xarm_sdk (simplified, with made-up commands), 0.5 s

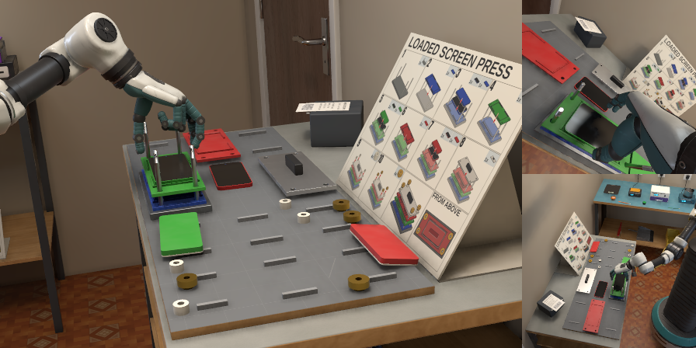R 615 -285 966, -3 -2 -100, 65 -76 0, 82, tips 15 -2 124, 24 95 125, 6 95 125, -10 40 65, -22 39 59. Base. Camera -450 -1029 1327, 84 44 -32, 45 -89 -7
arm.set_servo_cartesian([615.1, -284.6, 965.9, -179.9, 1.8, 40.7])
arm.set_gripper_position(724)
arm.move_thumb(14.9, -1.8, 124.2)
arm.move_index(23.6, 95.0, 125.3)
arm.move_middle(6.1, 95.0, 125.5)
arm.move_ring(-9.7, 40.5, 65.0)
arm.move_little(-21.6, 39.1, 58.9)
base.move(0.0, 0.0, 0.0)

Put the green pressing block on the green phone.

arm.set_servo_cartesian([564.3, -321.1, 1023.4, -179.8, 1.9, 40.7])
arm.move_thumb(14.9, -2.5, 124.1)
arm.move_index(23.7, 95.2, 125.3)
arm.move_ring(-9.7, 39.7, 65.7)
arm.move_little(-20.7, 39.0, 60.0)
base.move(0.1, 0.0, 0.0)
